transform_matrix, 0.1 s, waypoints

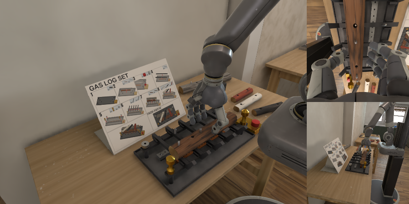R 343 152 143, 5 -1 -100, 98 -17 5, 61, tips 0 -43 176, 30 41 178, 0 41 178, -30 41 178. Base. Camera -3 698 644, 64 -54 -54, -67 -74 -6
matrix: 0.168 0.984 0.051 0.343 0.986 -0.167 -0.013 0.152 -0.004 0.053 -0.999 0.143; gripper: 0.061; thumb: 0.000 -0.043 0.176; index: 0.030 0.041 0.178; middle: 0.000 0.041 0.178; ring: -0.030 0.041 0.178
base: 0.000 0.000 0.000

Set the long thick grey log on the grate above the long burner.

matrix: 0.380 0.924 0.042 0.366 0.925 -0.380 -0.006 0.117 0.010 0.041 -0.999 0.163; gripper: 0.063; index: 0.030 0.042 0.178; middle: 0.000 0.043 0.178; ring: -0.030 0.042 0.178
base: 0.001 0.000 0.000
